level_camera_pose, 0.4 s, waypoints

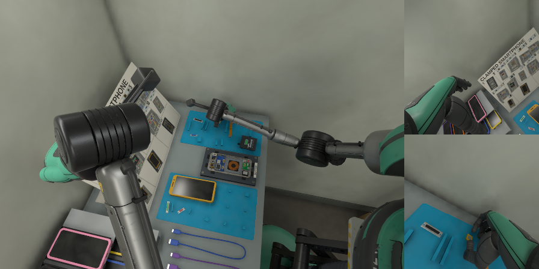R 67 761 568, 0 100 0, 39 0 92, 9, tips 18 30 107, 18 64 108, 6 43 74, -10 40 66, -21 39 59. L -181 364 161, 0 100 0, 94 0 -35, 96, tips 15 12 123, 21 -106 124, 4 -106 125, -13 -107 122, -28 -104 102. Base. Camera 1617, -1 84 55, 100 1 0
R517690392500600500539500592009t500500500i500500500m500500500r500500500l500500500 L455591290500600500594500465096t500500500i500500500m500500500r500500500l500500500 B500500500

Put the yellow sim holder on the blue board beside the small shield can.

R517692392500600500539500592001t500505500i501494500
